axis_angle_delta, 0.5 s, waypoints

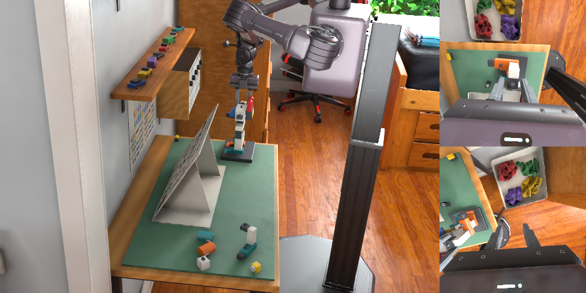R 457 -311 250, 0 0 -100, 5 -100 0, 44. L 396 -124 211, 0 0 -100, -98 -18 0, 36. Base. Camera -101 1712 954, 27 -85 -45, -94 -32 4

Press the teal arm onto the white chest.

right position: 0.1 0.3 0.0; rotation: 0.03 0.03 -1.00 3.4; gripper: 5.4
left position: -0.7 2.1 7.1; rotation: -0.64 -0.31 0.70 0.3
base: 0.0 0.0 0.0
